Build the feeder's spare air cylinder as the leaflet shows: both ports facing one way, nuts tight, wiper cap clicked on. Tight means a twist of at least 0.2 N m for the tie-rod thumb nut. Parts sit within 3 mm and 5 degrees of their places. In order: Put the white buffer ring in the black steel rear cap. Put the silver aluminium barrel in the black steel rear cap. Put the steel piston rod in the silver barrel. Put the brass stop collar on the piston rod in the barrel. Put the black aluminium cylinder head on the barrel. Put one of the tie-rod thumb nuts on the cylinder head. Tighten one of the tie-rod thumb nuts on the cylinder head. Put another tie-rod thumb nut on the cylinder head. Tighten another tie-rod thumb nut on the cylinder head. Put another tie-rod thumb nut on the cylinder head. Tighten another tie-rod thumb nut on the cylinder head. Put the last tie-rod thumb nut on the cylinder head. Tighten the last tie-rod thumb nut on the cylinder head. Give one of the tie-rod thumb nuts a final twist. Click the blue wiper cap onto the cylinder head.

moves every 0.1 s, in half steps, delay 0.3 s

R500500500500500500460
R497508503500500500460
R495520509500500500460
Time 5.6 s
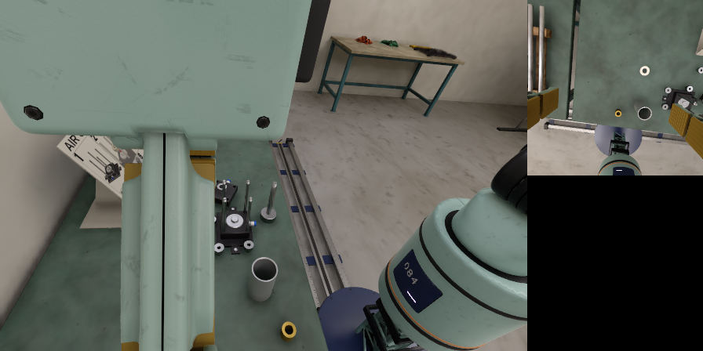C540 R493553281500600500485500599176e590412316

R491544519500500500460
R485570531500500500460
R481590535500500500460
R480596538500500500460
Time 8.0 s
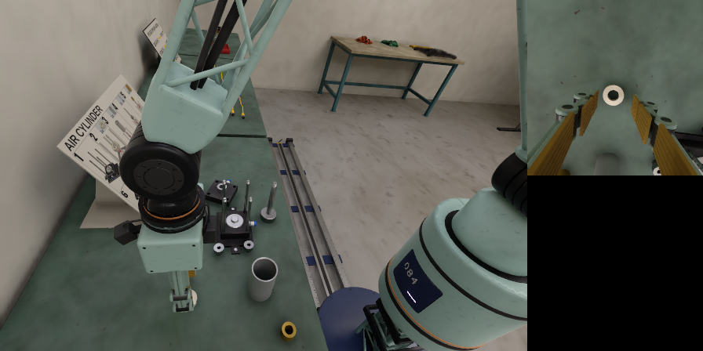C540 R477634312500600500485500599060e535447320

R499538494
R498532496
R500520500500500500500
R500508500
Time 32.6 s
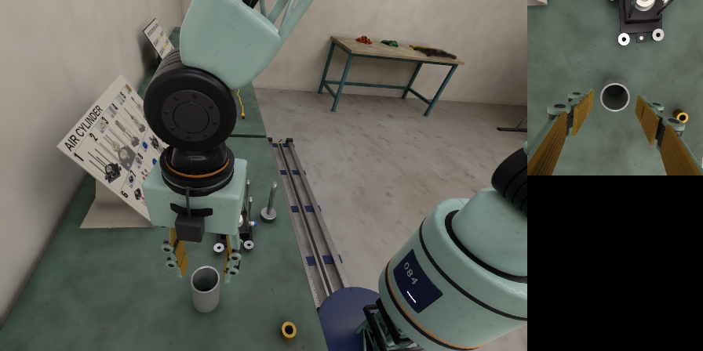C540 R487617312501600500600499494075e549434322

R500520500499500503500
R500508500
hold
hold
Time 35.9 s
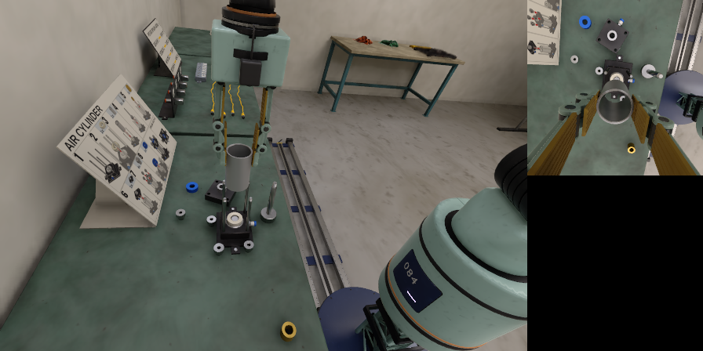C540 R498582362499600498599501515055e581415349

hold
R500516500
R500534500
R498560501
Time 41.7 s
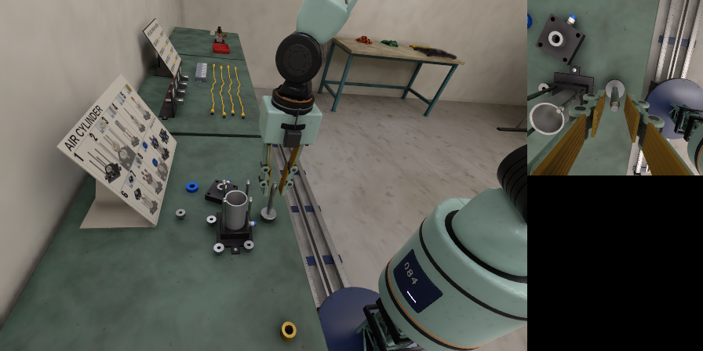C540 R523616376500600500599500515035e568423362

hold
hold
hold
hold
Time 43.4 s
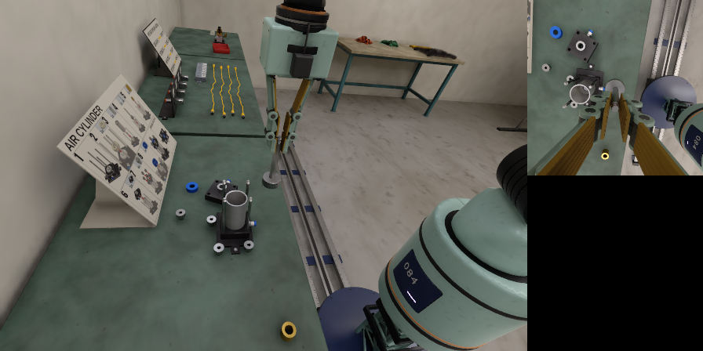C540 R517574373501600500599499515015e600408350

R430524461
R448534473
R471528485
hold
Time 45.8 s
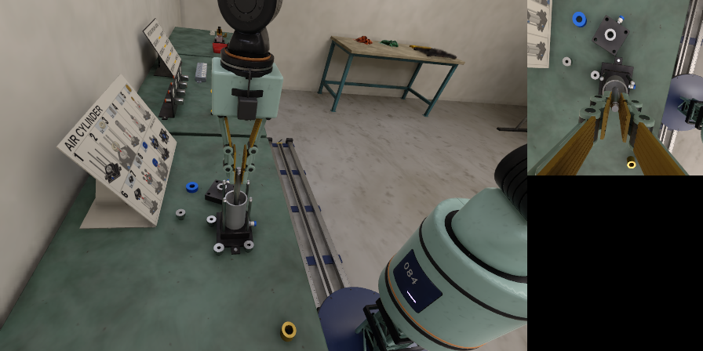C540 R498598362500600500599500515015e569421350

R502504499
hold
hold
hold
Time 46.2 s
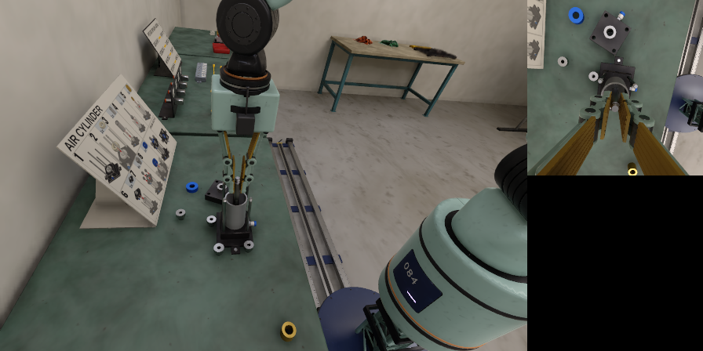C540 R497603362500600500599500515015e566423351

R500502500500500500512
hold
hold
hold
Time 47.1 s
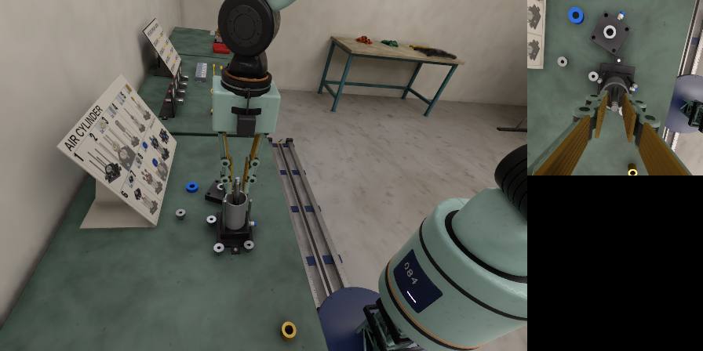C540 R498603362500600500599500515027e566423351

R506436489
R520454462
R533486437
R543516415
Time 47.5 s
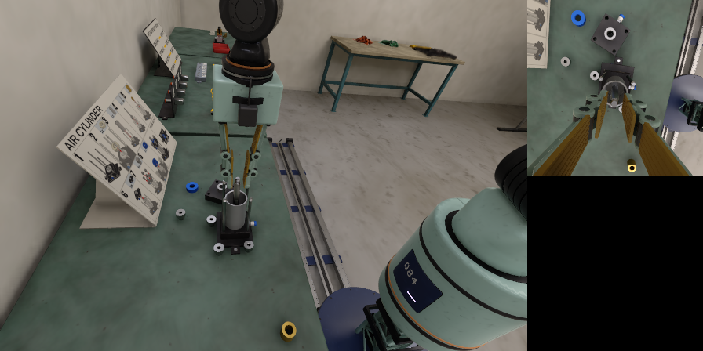C540 R498595362499600500599501515027e574418349

R548530408499500498521
R549540405
R550546407
R549548410
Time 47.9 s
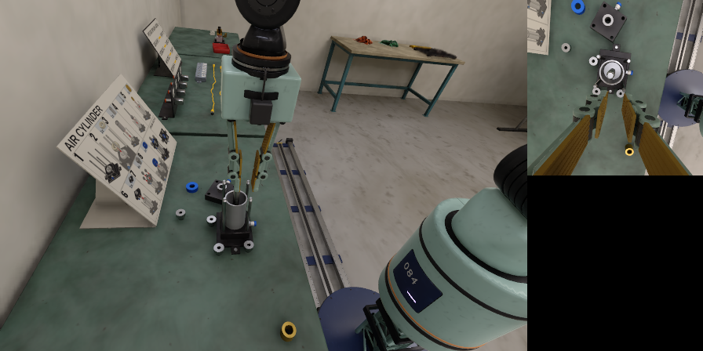C540 R506593347499600501599501515027e579415340

R547552411
R548554412
R548558412
R545562416
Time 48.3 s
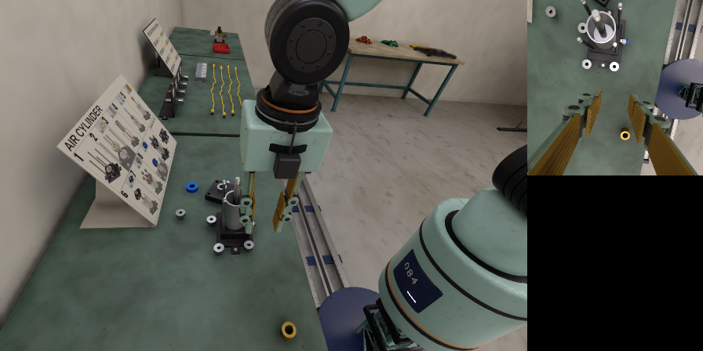C540 R516603328499600502599501515048e576417330

R544566417
R541570425
R535570436
R525560458
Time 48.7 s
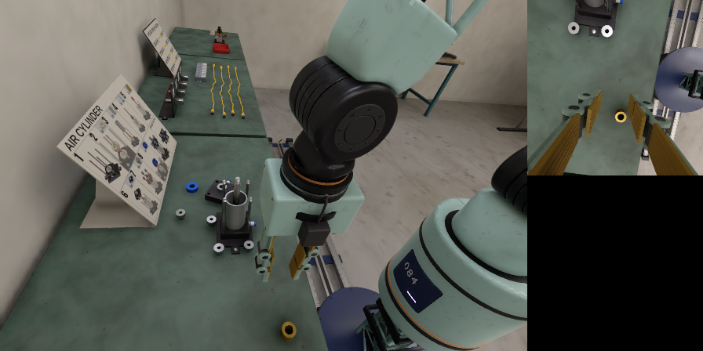C540 R526615309499600502599500515048e568422316

R512542479
R504520494
R501508497
hold
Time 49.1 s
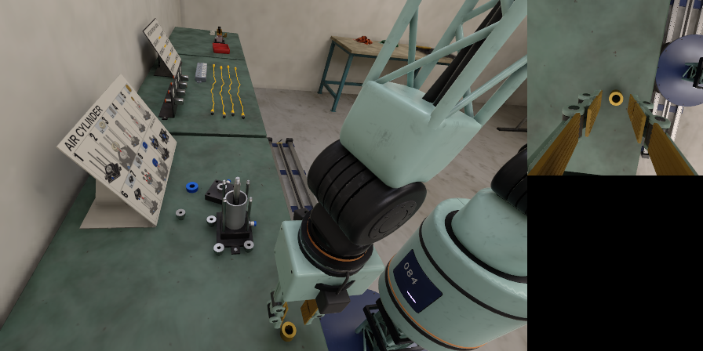C540 R532629298500600502599500515048e559430305

hold
R500510500
R500520500
R500534500
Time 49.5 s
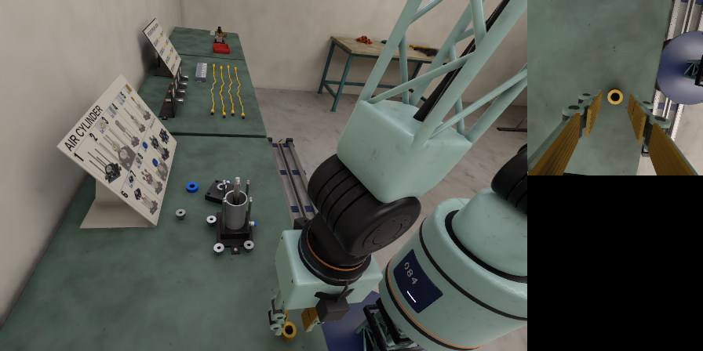C540 R532630297500600500599500515048e558431306

R502538499
R500532500
R500520500
R500508500
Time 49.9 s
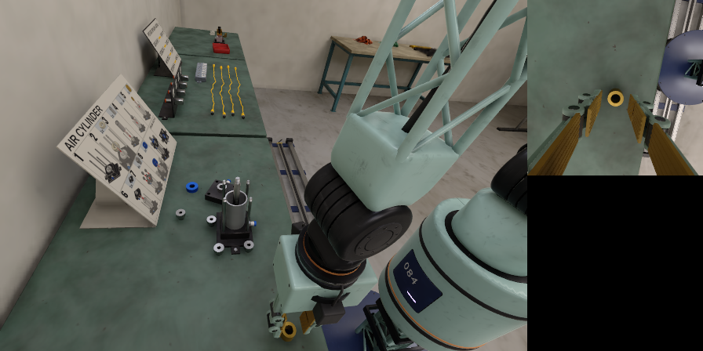C540 R532636297500600500599500515048e551436304

R500504500
hold
R500500500500500500471
hold
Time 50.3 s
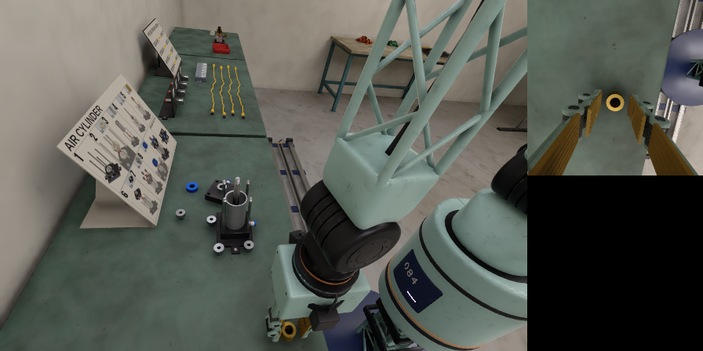C540 R532640297500600500599500515048e549438303

hold
hold
hold
hold
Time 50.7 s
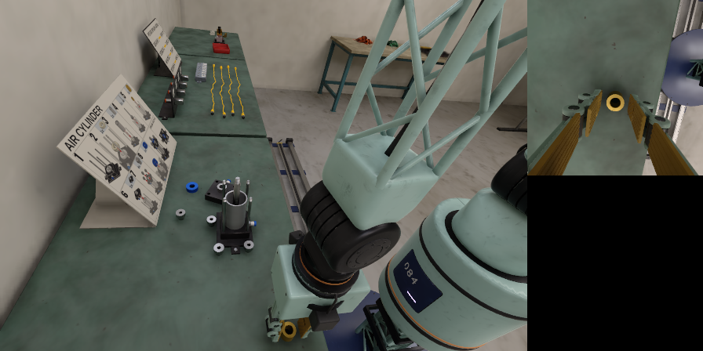C540 R532640297500600500599500515043e549438303

hold
hold
hold
hold
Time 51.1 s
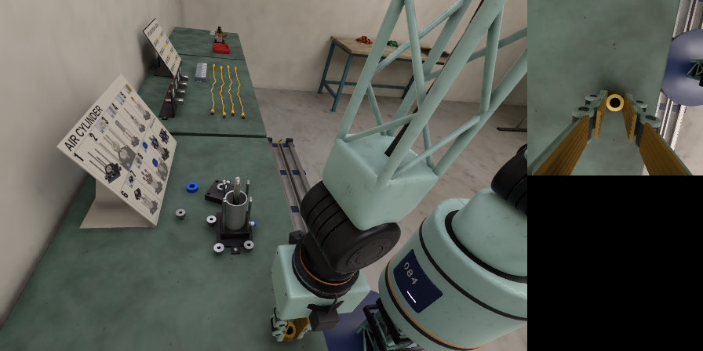C540 R532640297500600500599500515028e549438303

R500484500
R499468503
R491444519
R480428538
R473420556
R465424564500500500500
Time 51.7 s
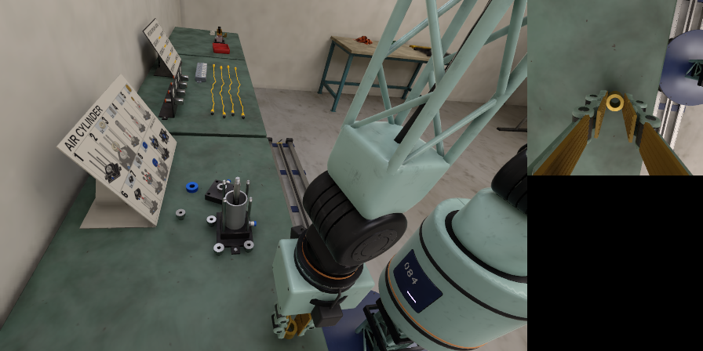C540 R531633298499600500599501515028e555433306

R460430571
R461432575
R460434577
R458438578
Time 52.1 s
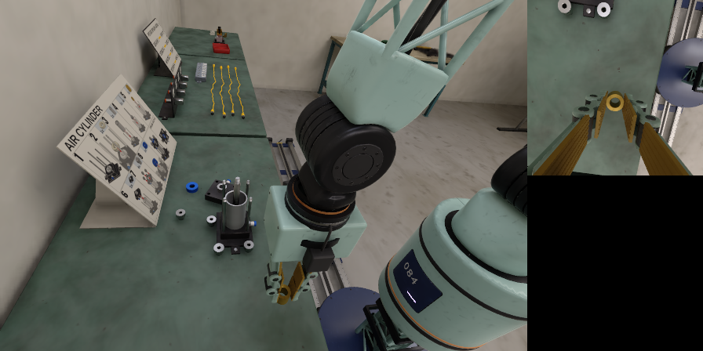C540 R525616311500600498599500516028e567422321

R457440579
R456440582
R458442583
R456446583
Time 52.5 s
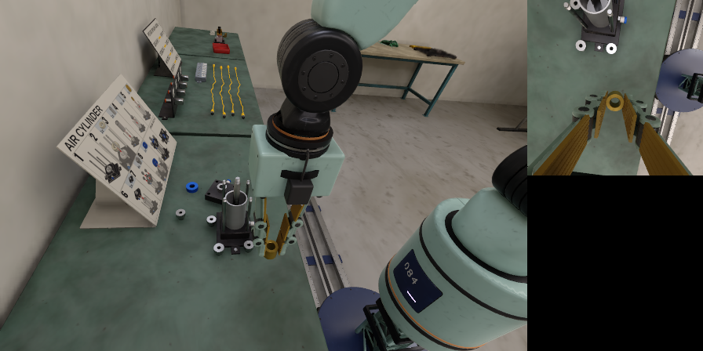C540 R516603328500600498599500515028e576417333

R455450584
R453454585
R455464584
R458476578
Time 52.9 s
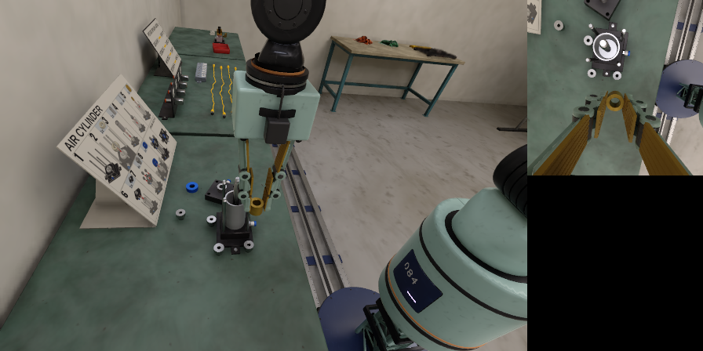C540 R507590345500600498599500515028e581414342

R471498557
R482514532
R491514513
R497504503
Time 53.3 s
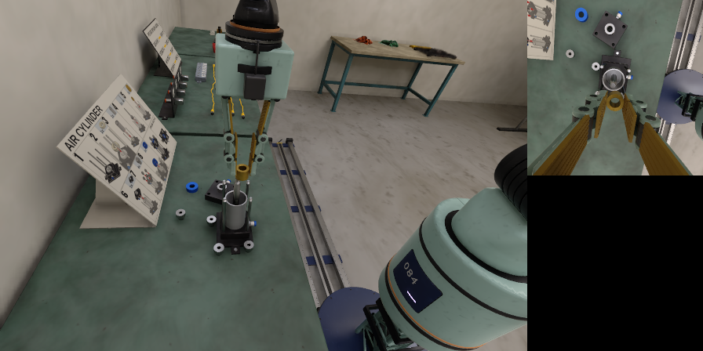C540 R499585361501600498599500515028e579416349

hold
hold
R500510500
R500520500
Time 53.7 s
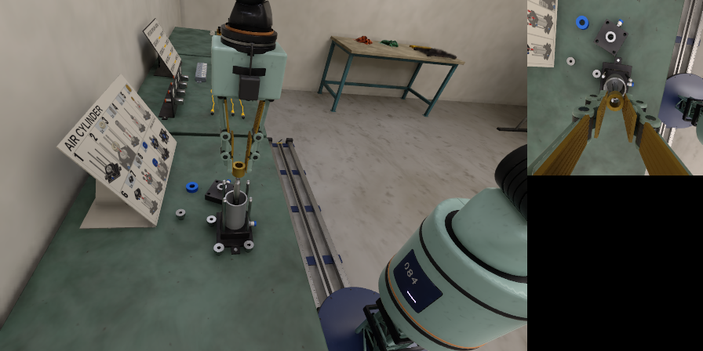C540 R498587362500600500599500515028e578416349

R500524500
R500522500
R500528500
R500540500
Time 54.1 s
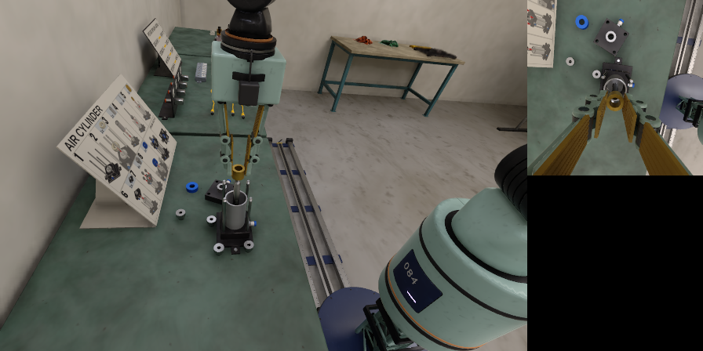C540 R498590362500600500599500515028e575418349

R500550500
R500554500
R500554500
R500550500
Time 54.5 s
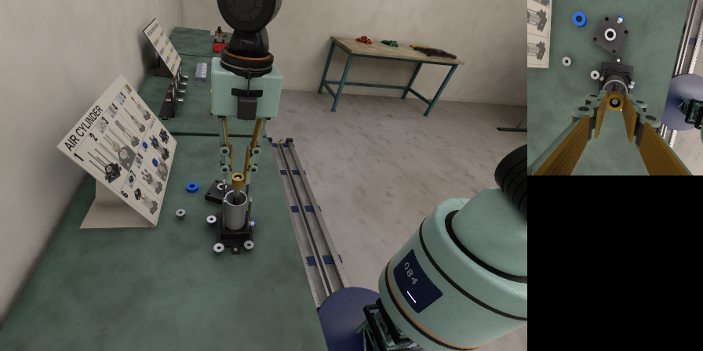C540 R498598362500600500599500515028e569421350

R500536500
R500520500
hold
R500500500
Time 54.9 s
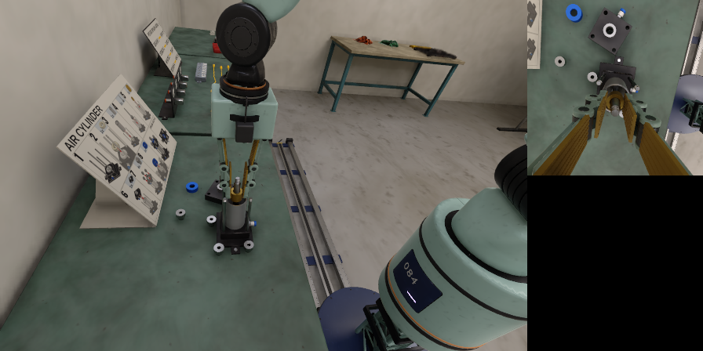C540 R497609362500600500599500515028e561426352

hold
hold
R500500500500500500512
hold
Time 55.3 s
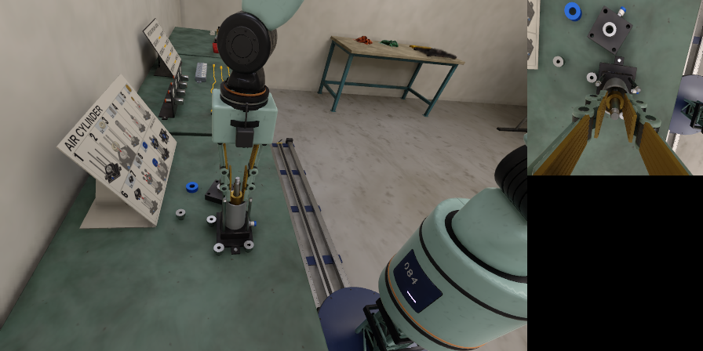C540 R498610362500600500599500515028e561426352

hold
hold
hold
hold
hold
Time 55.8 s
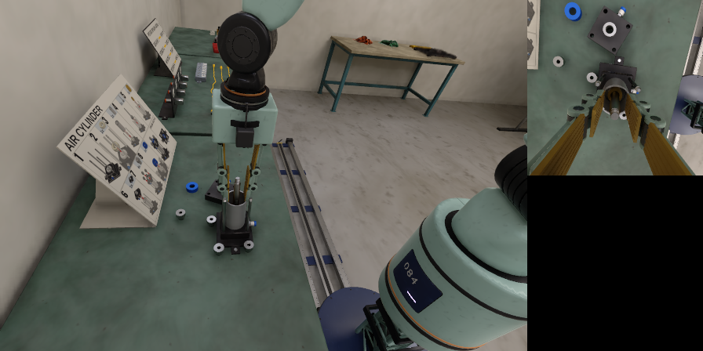C540 R498610362500600500599500515040e561426352

hold
R500488500
R500470500
R500442500
R501424502
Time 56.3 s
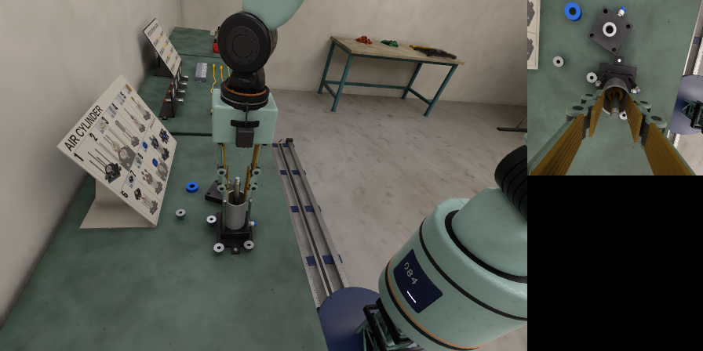C540 R498610362500600500599500515040e562426352

R497422508
R491438519
R479466547
R470490575499504498540
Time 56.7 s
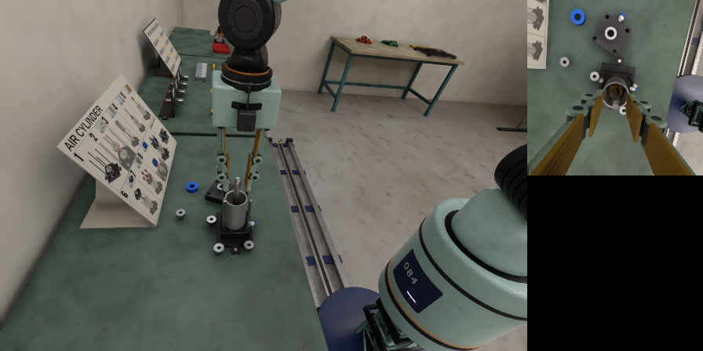C540 R498596363499600500599501515040e573419350

R464518586499518498540
R464540586502532499540
R469560578503542501540
R473574567503544501532
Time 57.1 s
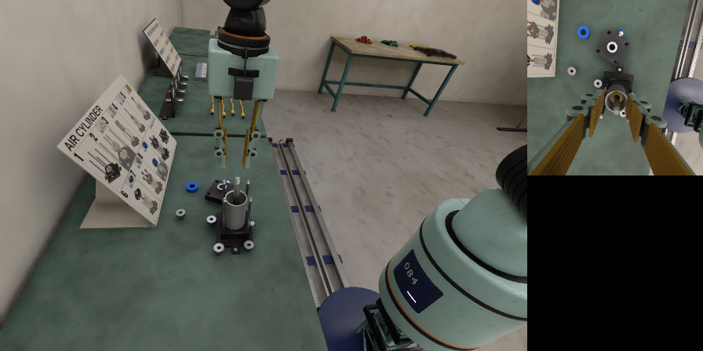C540 R493590374499600499599501513046e571421357

R479586551503538501500
R484594538503528503500
R492594526503516503500
R494588516
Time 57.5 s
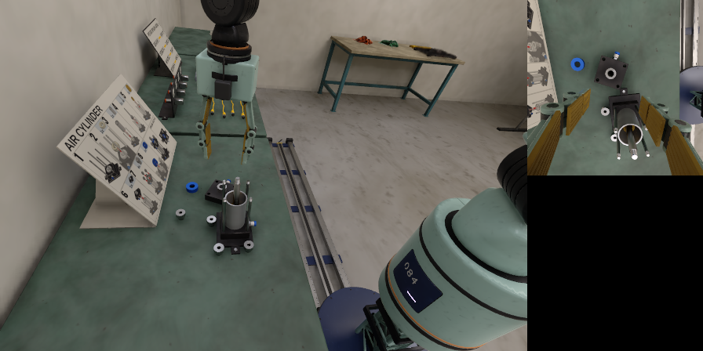C540 R486603390501600498599499483098e557431368

R497566508
R501542502
R502518499
hold
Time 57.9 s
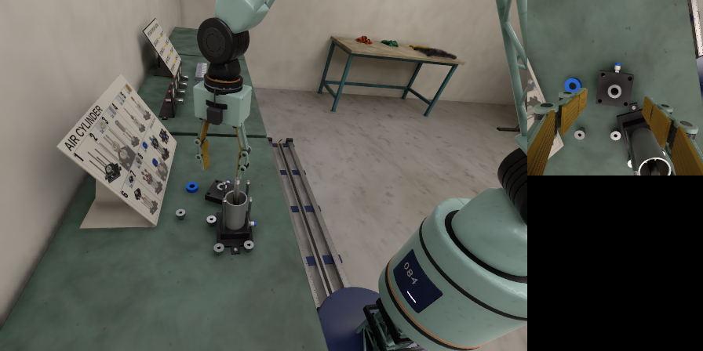C540 R484622395501600498596499473098e546441374

hold
hold
R500510500
R502522499
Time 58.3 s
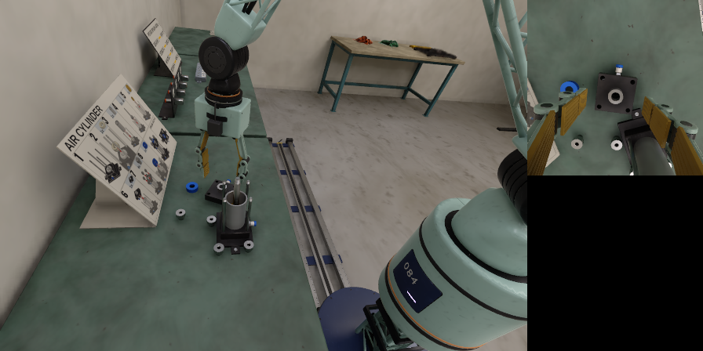C540 R484626395500600499596500473098e545442374

R500540500
R500550500
R500552500
R502546499
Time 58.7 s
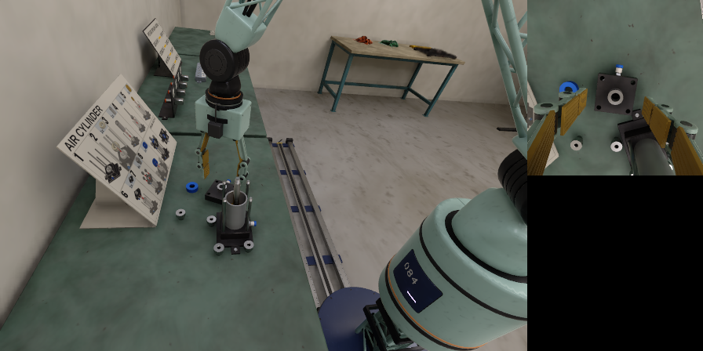C540 R484629395500600499596500473098e542445375

R500532500
R500520500
R500510500
hold
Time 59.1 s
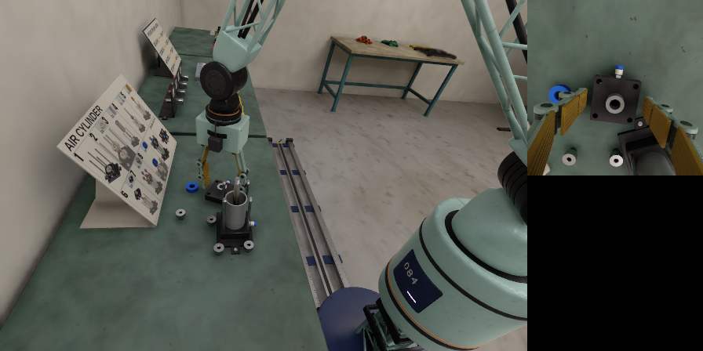C540 R484640395500600499596500473098e536451377

hold
R502498499500500500471
hold
R500500500
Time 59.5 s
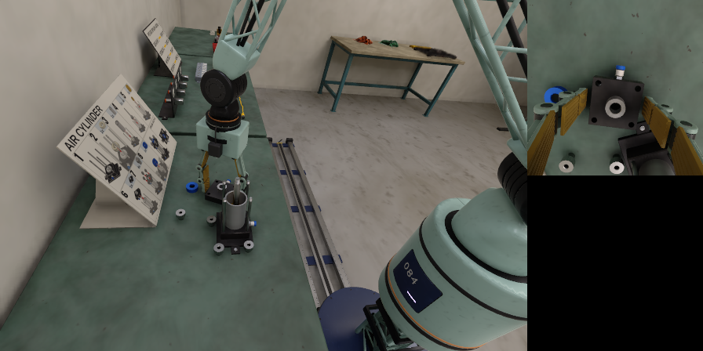C540 R484642395500600499596500473098e536452377

hold
hold
hold
hold
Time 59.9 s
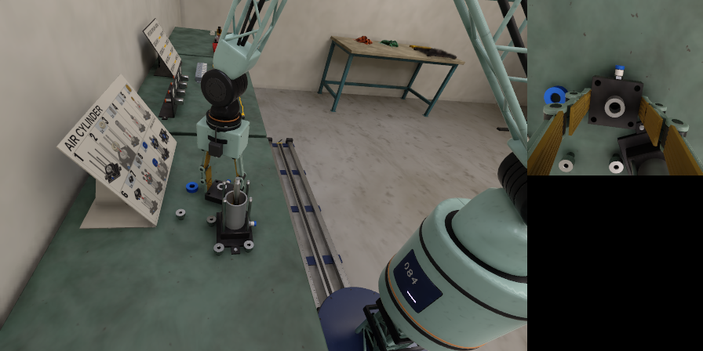C540 R485641395500600499596500473079e536452377

hold
R500488500
R500470500500502500500
R500442500500514500500
R500420500500528500500
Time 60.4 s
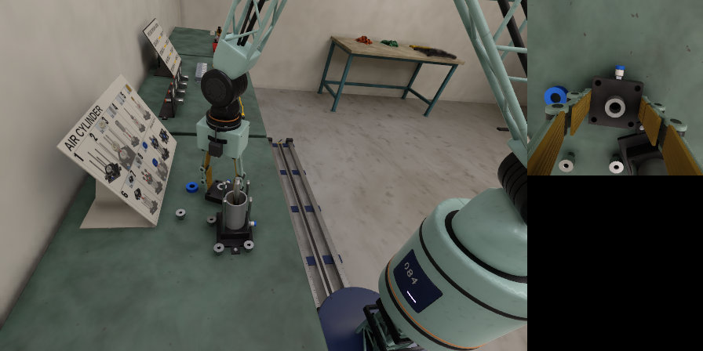C540 R485641395500600499596500473079e536451377

R503404497500542500500
R503398492499552498500
R503398488499560498500
R504398485499564498500
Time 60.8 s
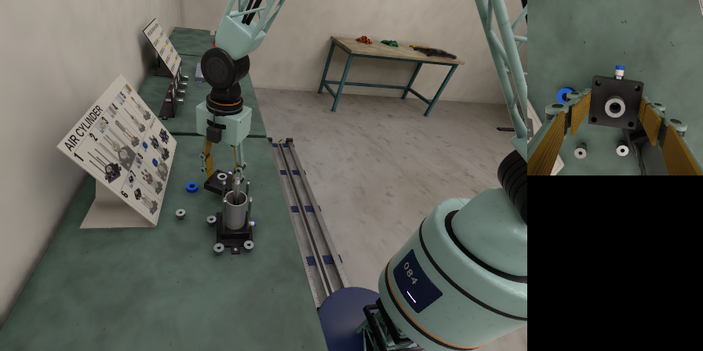C540 R485625394499600500589501455079e546441373

R510400478499566498500
R513402470499566498500
R516410458499564498500
R521418444499558498500
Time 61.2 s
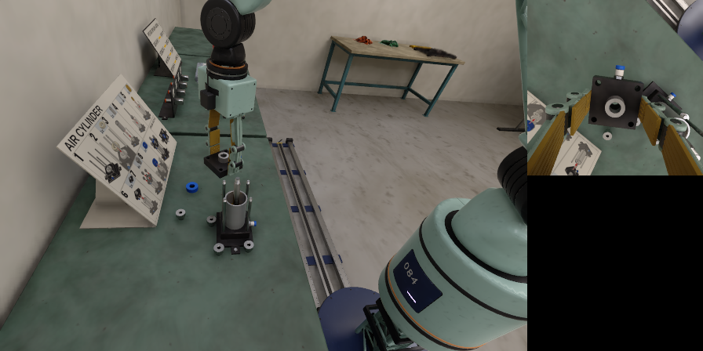C540 R486604391499600500559501419079e560429366

R526436431499542498500
R532458420497526499500
R532488415497512499500
R531508422
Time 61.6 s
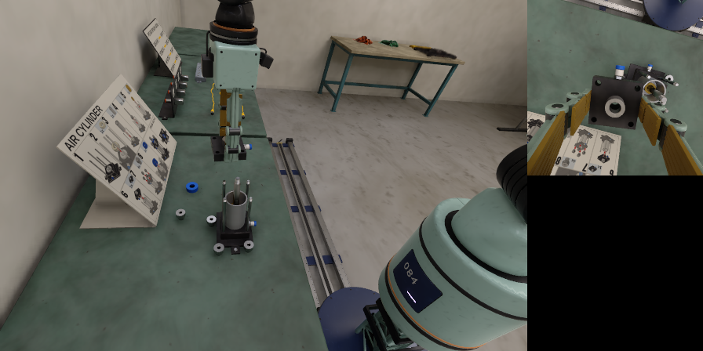C540 R491587380499600501520501402079e573420357

R523520444
R514518467
R505510487
hold
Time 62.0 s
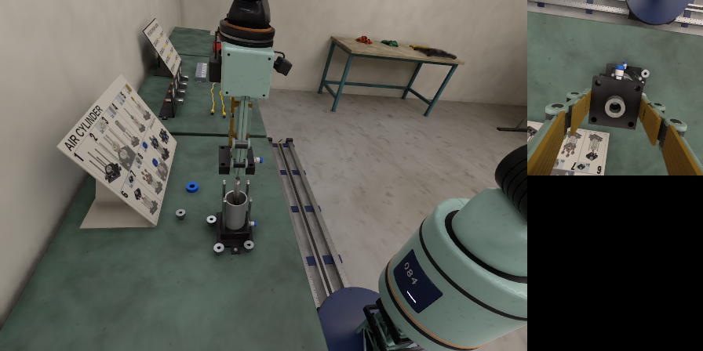C540 R497587364499600502515502401079e578416349

R500500500
hold
hold
hold
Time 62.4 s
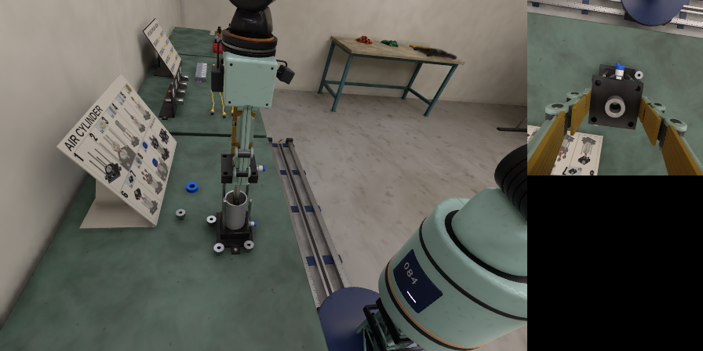C540 R498588362499600500515500401079e577417349

R500506500
R500516500
R499520498
R500518500
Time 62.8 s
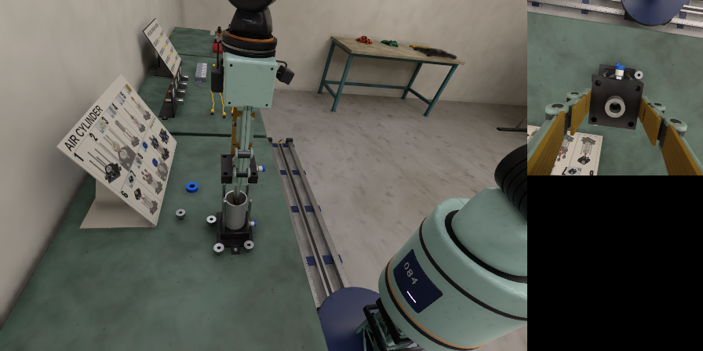C540 R498589362499600500515500401079e576417349

R500520500
R500528500
R500534500
R500536500
